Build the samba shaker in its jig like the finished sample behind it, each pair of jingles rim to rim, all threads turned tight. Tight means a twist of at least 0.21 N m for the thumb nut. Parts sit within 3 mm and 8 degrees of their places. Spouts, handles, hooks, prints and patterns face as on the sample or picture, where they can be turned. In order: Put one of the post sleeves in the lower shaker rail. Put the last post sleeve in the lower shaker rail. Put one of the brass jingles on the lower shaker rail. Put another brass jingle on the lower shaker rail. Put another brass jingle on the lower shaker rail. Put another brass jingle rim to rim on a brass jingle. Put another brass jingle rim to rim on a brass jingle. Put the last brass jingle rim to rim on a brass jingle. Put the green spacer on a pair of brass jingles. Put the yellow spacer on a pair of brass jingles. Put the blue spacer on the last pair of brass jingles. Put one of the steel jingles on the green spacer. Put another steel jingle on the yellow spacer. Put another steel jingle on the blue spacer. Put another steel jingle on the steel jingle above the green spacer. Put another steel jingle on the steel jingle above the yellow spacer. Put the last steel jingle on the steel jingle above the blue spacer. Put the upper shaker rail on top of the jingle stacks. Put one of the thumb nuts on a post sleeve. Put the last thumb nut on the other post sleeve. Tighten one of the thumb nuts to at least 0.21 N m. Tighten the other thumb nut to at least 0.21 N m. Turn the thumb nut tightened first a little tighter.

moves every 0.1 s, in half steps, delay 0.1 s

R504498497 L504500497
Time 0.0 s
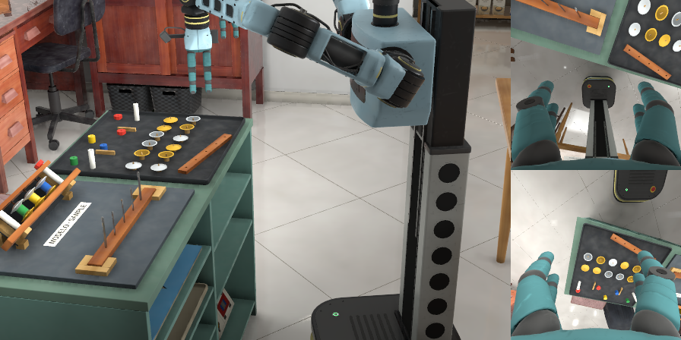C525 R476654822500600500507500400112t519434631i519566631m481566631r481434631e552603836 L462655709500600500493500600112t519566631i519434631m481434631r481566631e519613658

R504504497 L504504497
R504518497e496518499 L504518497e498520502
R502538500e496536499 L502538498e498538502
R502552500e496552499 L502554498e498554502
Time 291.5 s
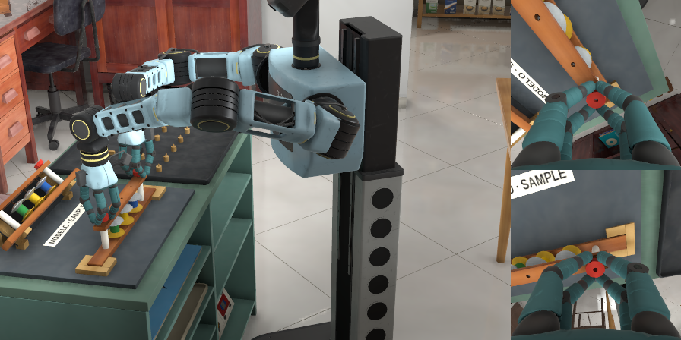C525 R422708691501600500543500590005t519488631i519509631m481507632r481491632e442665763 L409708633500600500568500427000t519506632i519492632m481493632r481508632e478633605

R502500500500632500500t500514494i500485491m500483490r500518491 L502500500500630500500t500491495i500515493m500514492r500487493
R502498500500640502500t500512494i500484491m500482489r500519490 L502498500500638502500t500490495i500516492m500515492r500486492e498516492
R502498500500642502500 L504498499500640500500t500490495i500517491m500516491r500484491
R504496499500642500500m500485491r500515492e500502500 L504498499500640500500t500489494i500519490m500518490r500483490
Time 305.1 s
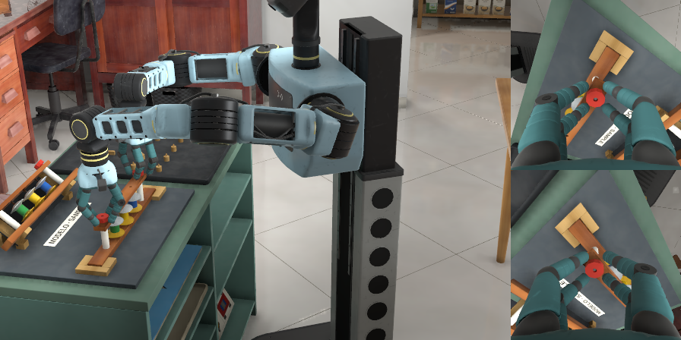C525 R422708691500600500573500432018t518483631i519517631m481517631r481483631e442666763 L409708633500600500409500458019t519517631i519483631m481483631r481517631e478640600

R502498500500348500500 L502500500500350500500
R502500500500346502500e498490498 L504498499500350500500
R502500502500348502500 L504498499500350500500e500484518
R502500502500348500500t500505500i500495500m500495500r500505500 L504498499500350500500t500495500i500505500m500505500r500495500
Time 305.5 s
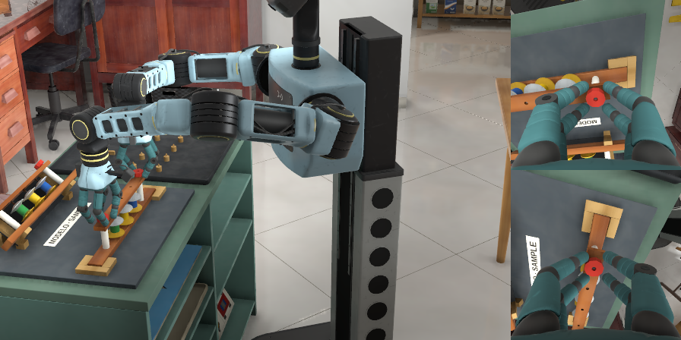C525 R422708690500600500599500514018t518483631i519517631m481517631r481483631e442666763 L409708633500600500474500403019t519517631i519483631m481483631r481517631e478638601

R502498502500348500500 L502498500500348500500
R502500500500354500500t500505500i500495500m500495500 L502500500500356500500t500495500i500505500m500505500
R502500500498396500500t500501500i500495500m500495500r500505500 L502500500500398500500t500495500i500505500m500505500r500495500
R502498500500444500500t500499500i500495500m500495500r500505500 L502498500500446500500t500495500i500505500m500505500r500495500
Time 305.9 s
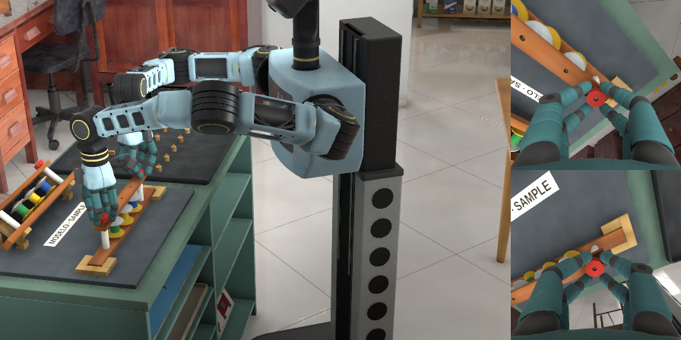C525 R422708691500600500554500584008t518488631i519513631m481513631r481487631e442664763 L409708633500600500556500417009t519512631i519487631m481487631r481513631e478634604

Ri500495500m500495500r500505500 Lt500494500i500505500m500505500r500495500
R504498499500496500500i500495500m500495500r500505500 Lt500500499i500501500m500505500r500495500
Ri500495500m500495500r500505500 Lt500501499m500505500r500495500
Rt500503499i500496498m500497498r500504498 Lt500495498i500506497m500504498r500496498
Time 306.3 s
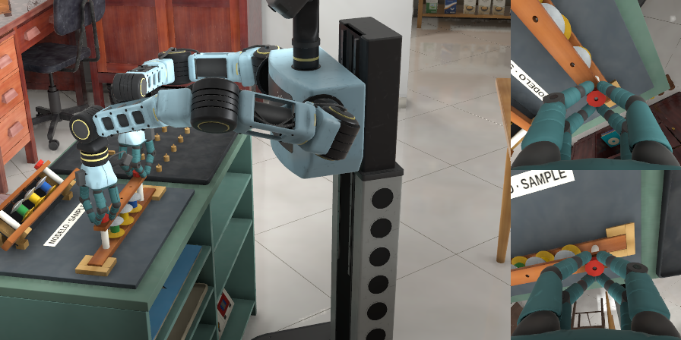C525 R422708691501600500541500591006t519487631i519509632m481507631r481492631e442665763 L409708633500600500568500426004t519510631i519490632m481492631r481508631e478634605

Rt500508497i500489495m500491495r500510495 Lt500490497i500513495m500510495r500490495
Rt500513494i500483490m500485491r500517490 Lt500488496i500516493m500512493r500487493
Rt500513494i500482490m500484491r500518490 L504500497i500513494r500488494
Ri500483490m500484491r500518490 Li500512494m500512494
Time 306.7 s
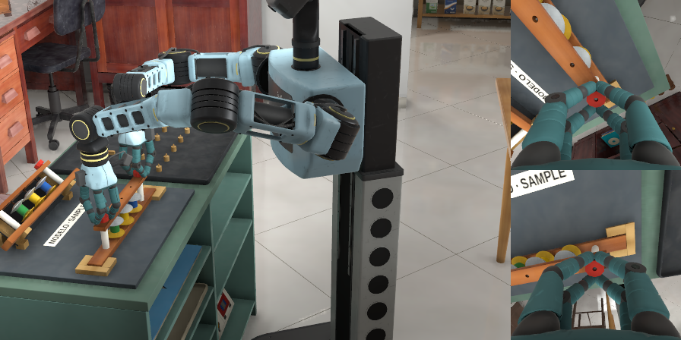C525 R422708691501600500541500591000t519492629i519505630m481505630r481493630e442665764 L409708633500600500567500426000t519506631i519494630m481494630r481506630e478634605

Rt500505498i500489494m500490495r500512494
Rt500504499i500490495 L502500500
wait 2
Ri500489495
R502498500500524500500t499505498 L504500499500524500500
R502498500500568500500 L504500499500568500500
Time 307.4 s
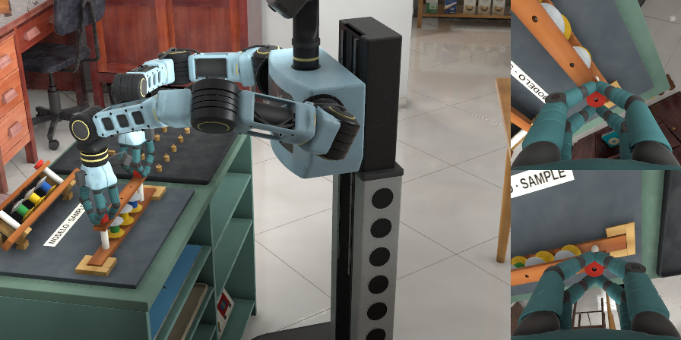C525 R422708691501600500541500591000t519492629i519505630m481505629r481493630e442665764 L409708633500600500567500426000t519506630i519494630m481494630r481506630e478634605

R502498500500610500500 L502500500500608500500
R502498498500632500500t500505498m500489495e500500500 L502498500500630500500t500493497i500511495m500513494r500487494
R502498498500640500500t500506497i500489494m500487494r500514493 L502498500500636500500t499493496i500513493m500512493r500487493
R502496500502642500500t500507497i500488493m500485493r500516492 L504498499500638500500t499491496i500515493m500513493r500485492
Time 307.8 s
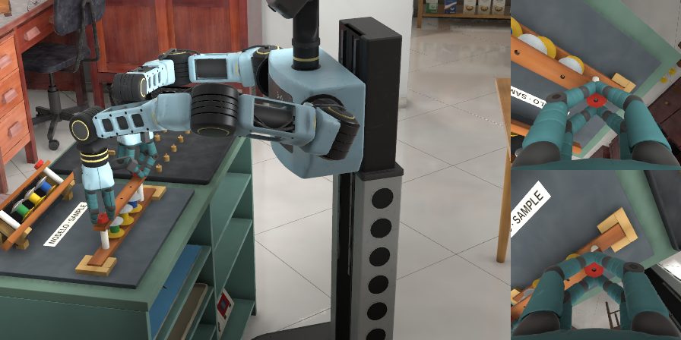C525 R422708691501600499580500560000t519493629i519503629m481505630r481494630e442665764 L409709633500600500523500403000t519503629i519496629m481497629r481504630e478636603

R502496500502642500500t500508496i500486492m500483491r500518491 L504498499502640500500i500516492m500514492r500485492
R502498502502642500500 L504498499500640500500e497514495
R502498502500642500500 L502498500500640500500m500514492
R502498502500642500500 L502498500500640502500t499491495i500516491r500485492
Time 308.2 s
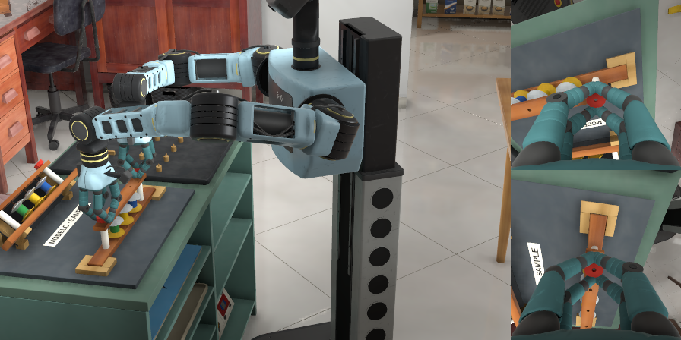C525 R422708690500600499596500472000t519494628i519501629m481503629r481497629e442666763 L409709633500600500437500422000t519502629i519496630m481498629r481503629e478639601

R502498502500642500500t499507497e500502498 L502498498500640502500
R502498502502642500500 L504498497500640500500
R502498502502642500500 L504498497500640500500
R503498504502642500500e500502500 L502498498500640500500
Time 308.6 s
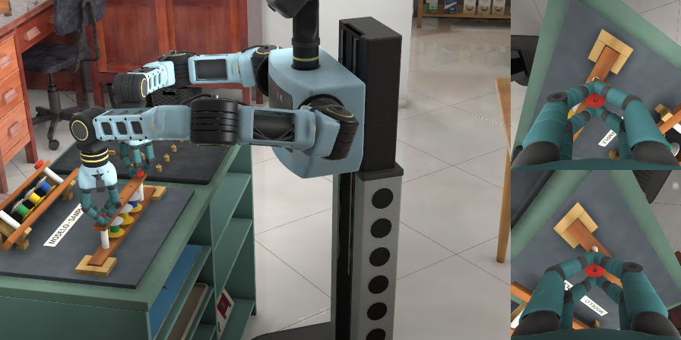C525 R422708690500600499553500415000t519494628i519500629m481503629r481497629e442666763 L409709633500600500402500482000t519502629i519496630m481498629r481503629e478641600

R503498504500642500500 L502498498500640500500
R505498503500642500500 L502498498500640502500
R505498503500642500500 L502498498500640502500
R504498501500642500500e500502498 L504498497500640500500
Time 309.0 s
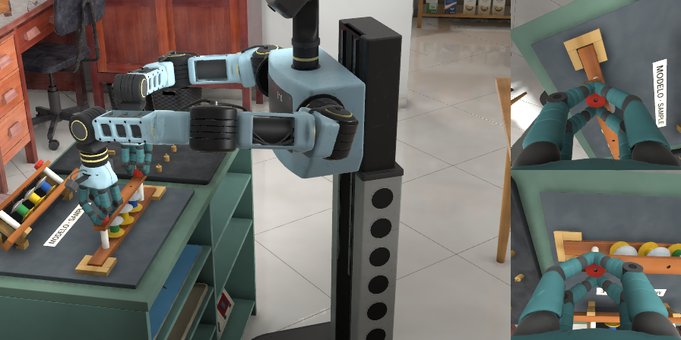C525 R422708690499600500473500404000t519495628i519500629m481504630r481498629e442667763 L409709633501600500420500560000t519502629i519496630m481498629r481503629e477643599

R504498501500642500500m500483491 L502498498500638500500
R504498501500642500500 L502498498500638500500e496508503
R504498501500642498500 L502498498500640500500m500514492
R506498501500642498500 L502498498500640500500
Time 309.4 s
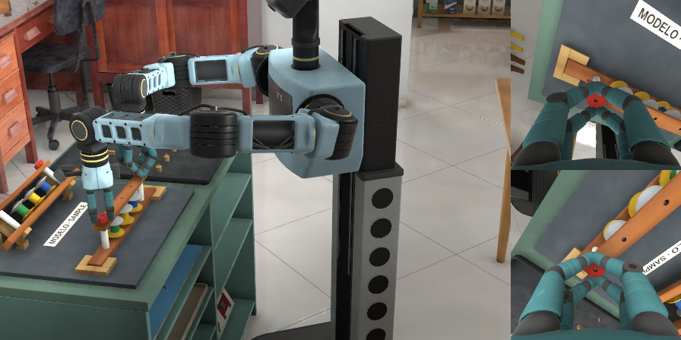C525 R421708690499600500411500455000t519494628i519501629m481505630r481499629e442668763 L409709633500600500488500599000t519502629i519496630m481498629r481504630e477645598

R506498501500642500500e500502498 L502498498500640500500
R506498501500642500500 L502498498502640500500r500484491
R506496501500642500500 L502498498500640500500
R504496499500642500500t499508497 L502498500500640500500
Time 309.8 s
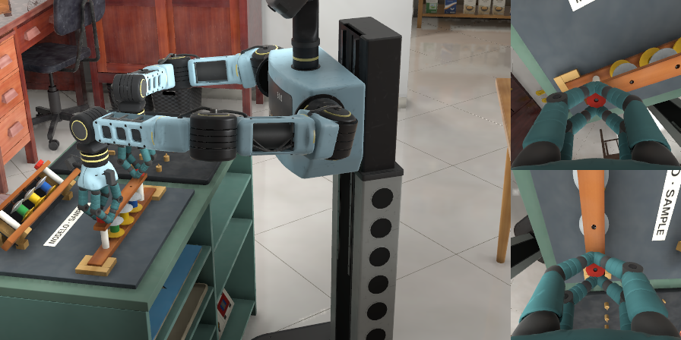C525 R422708691500600500406500535000t519494629i519501629m481505630r481499629e442668763 L409709633500600500564500577000t519502629i519496630m481498629r481504630e477647598

R504498499500642500500 L502498500500640500500
R504498499500642500500i500487492 L502498500500640500500
R504498499500616500500r500514492e500502498 L502498500500616500500
R504498499500572500500 L502498500500572500500
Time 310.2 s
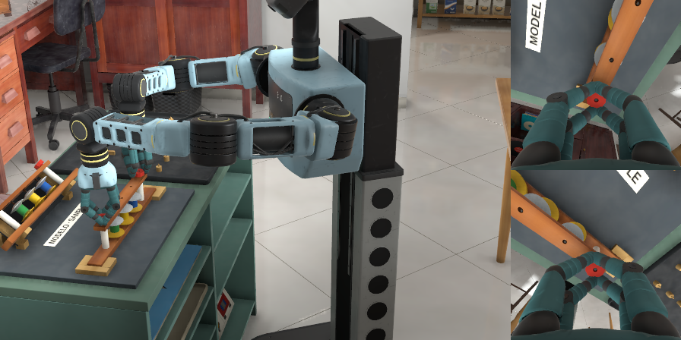C525 R422708691500600500463500593000t519494629i519500629m481505630r481499629e443670762 L409709633500600500600500505000t519502629i519497629m481498629r481504630e477649597

R504498499500532500500
Rt500507497i500489495m500485493r500512494 Lt499493497i500513493m500511494r500487493
Rt500508496i500488493m500483491r500513492 Lt499495498i500510495m500508496r500489495
Rt500509496i500487493r500514492 Lt499494497i500511494m500509495r500488494
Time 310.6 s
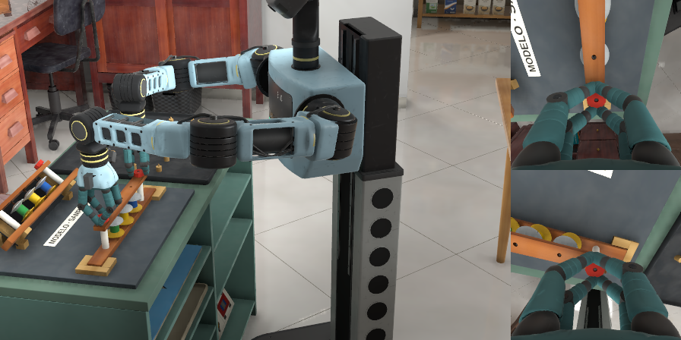C525 R422708691500600500494500600000t519494629i519500628m481504630r481498629e443670762 L409709633500600500597500474000t519502629i519497629m481498629r481504630e477650597

Lt499495498i500510495m500508496r500490495
R502494500t499504498i500494496m500489494r500508495 L502496500t499499499i500505498m500503498r500495497
R502492498500490500500t499496500i500507500m500502498r500495499 L502492502500492500500t499508501i500494501m500493501r500505500
R500492498500450500500t499490502i500516502m500512501r500486502 L504492501500452500500t499514502i500487502m500486502r500512501e499488506
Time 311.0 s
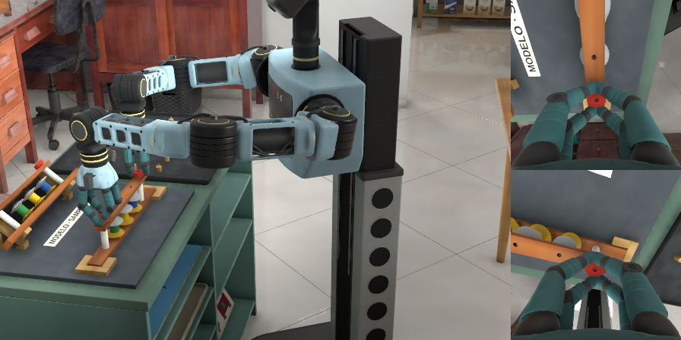C525 R422708691500600500494500600000t519494629i519500629m481504630r481498629e443670762 L409709633500600500597500474000t519503630i519496630m481497629r481505630e477649597

R502496498500402500500t499488502i500518502m500514501r500484502 L504496501500404500500t499514501i500486501m500485502r500513501
R502498500500368500500i500517503m500514502r500484503 L504498501500370500500t500512501i500487501m500486501r500512501
R502500502500352500500t500496501i500510501m500509501r500491501 L502500500500354500500t500504500i500490500m500494500r500505500
R500500500500348500500i500502500m500502500r500498500 L502500500500350500500i500497500r500501500
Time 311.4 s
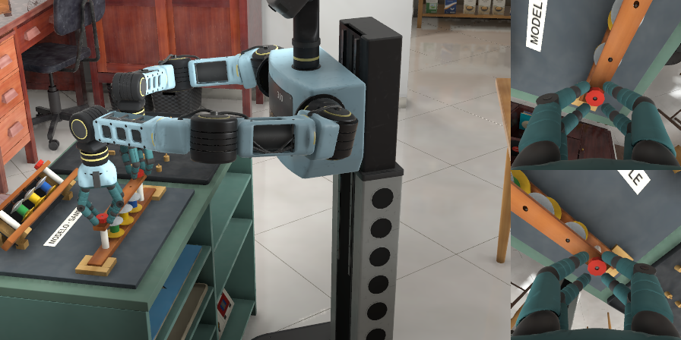C525 R422708690501600500443500582019t518482631i519518631m481517631r481483631e442669762 L409708633501600500596499527019t518518631i519483631m481483631r481517631e477648598

R500500500500348500500t500501500i500498500e498488498 L502500500498350500500t500498500i500501500m500501500
R502500500500348500500m500498500 L502498500498350500500
R502498502500348500500 L502498500498350502500
R504498501498346500500r500501500 L502498500500348502500e501486504
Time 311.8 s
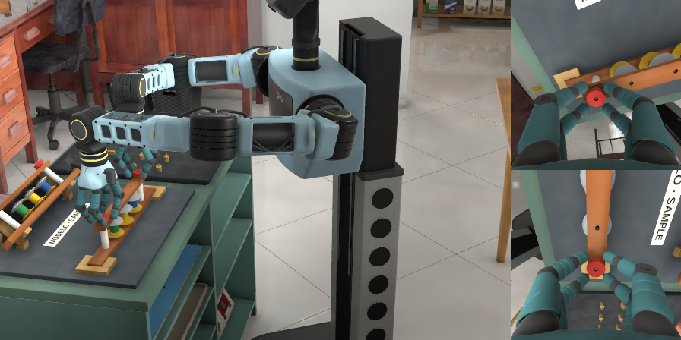C525 R421708690500600501400500507018t518483631i519518631m481518631r481482631e442668762 L409708633501600500540500591019t518517631i519482631m481482631r481517631e477647598

R502498500498346500500 L504500499500348502500i500501500
R502500500500346500500 L504500499500350500500
R502500500500348500500 L504498499500350500500
R502500500500348500500 L502498500500350500500
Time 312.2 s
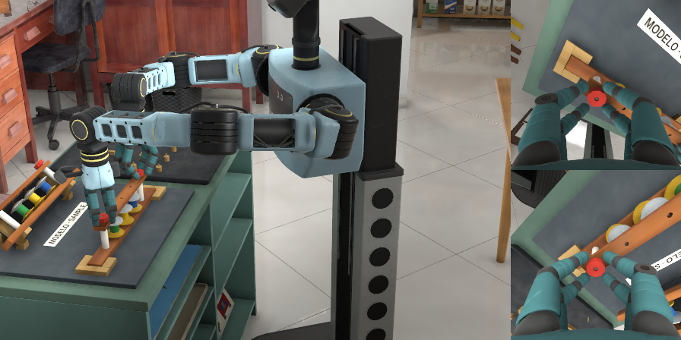C525 R422708690500600500432500426018t518483631i519517631m481517631r481483631e442667763 L409708633500600500455500589018t518517631i519483631m481483631r481517631e478644598

R502498500500348500500e498490500 L502498500500350500500
R502498500500346500500 L502500502500350500500e499486513
R502498500500346500500 L502500502500350500500
R502498500500346500500 L502498502500348500500
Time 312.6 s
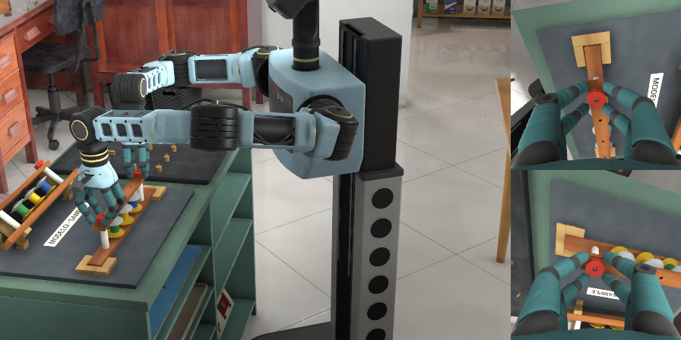C525 R421708690500600500515500401018t518483631i519517631m481517631r481483631e442666763 L409708633500600500403500523018t518517631i519483631m481483631r481517631e478643599

R502500502500348500500 L502498500500348500500
R502500502500348500500 L502500498500348500500
R502500500500348500500 L502500500500350500500
R502500500500346500500 L504498499500350500500
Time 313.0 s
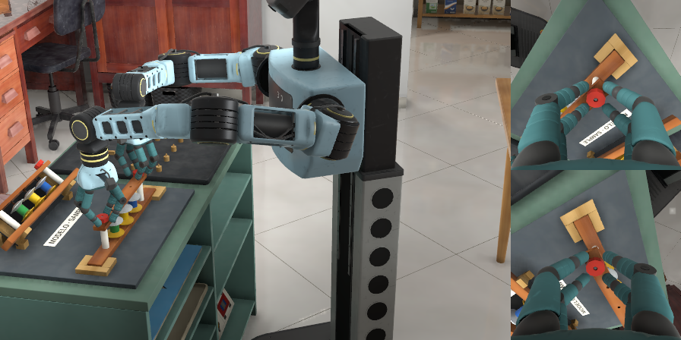C525 R421708690500600500586500449018t518483631i519517631m481517631r481483631e442666763 L409708633500600500421500439018t518517631i519483631m481483631r481517631e478640600

R502500500498346500500e500494500 L504498501500350500500e499482516
R502500500498348500500 L502498500500350500500
R502498502498348502500t500505500i500495500m500495500r500505500 L502498500500350500500t500495500i500505500m500505500r500495500
R502498500498348502500 L502500500500350500500
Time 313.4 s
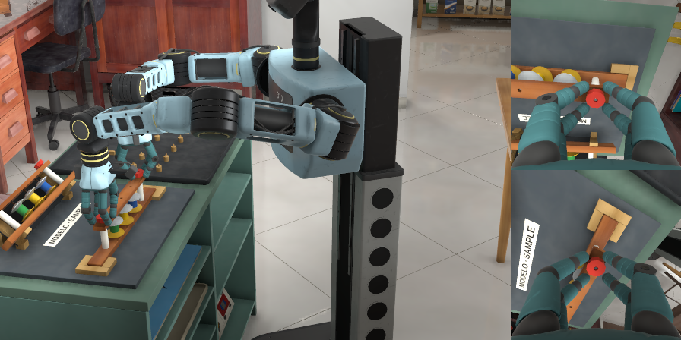C525 R421708690501600500593499535018t518483631i519517631m481517631r481483631e442665763 L409708633500600500496500400018t518517631i519483631m481483631r481517631e478637602

R502498500500354502500t500505500i500495500m500495500r500505500 L502500500500358500500t500495500
R502500500500396500500t500505500i500495500m500495500r500505500 L504500499500398500500t500495500i500505500m500505500r500495500
R502500500500444500500t500505500i500495500m500495500r500505500 L502498500500444500500t500495500i500505500m500505500r500495500
Rt500505500i500495500m500495500r500505500 Lt500495500i500505500r500495500
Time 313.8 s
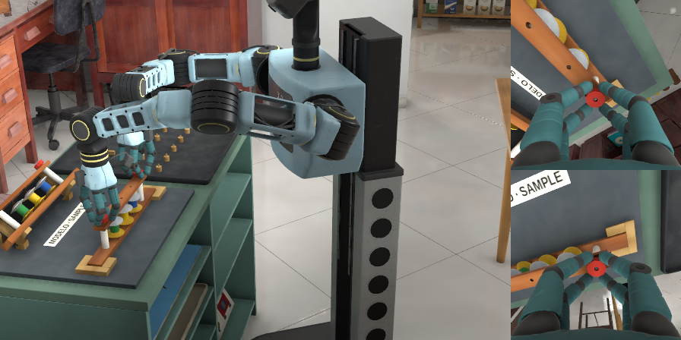C525 R421708690501600500544500590005t518489631i519511631m481511631r481489631e442665763 L409709633500600500565500424006t518510631i519489631m481488631r481512631e478634605

Rt500505500i500495500m500495500r500505500 Lt500495500i500505500m500505500r500495500
Rt500503500i500499500r500503500 Lt500499500i500506500m500505500r500495500
R504498499t500505497i500492496m500492496r500507496 Lt500498499i500502499m500501499r500499499
R504498499500526500500t500509495i500486493m500486493r500513493 L502500500500526500500t500494497i500508496m500508496r500492496
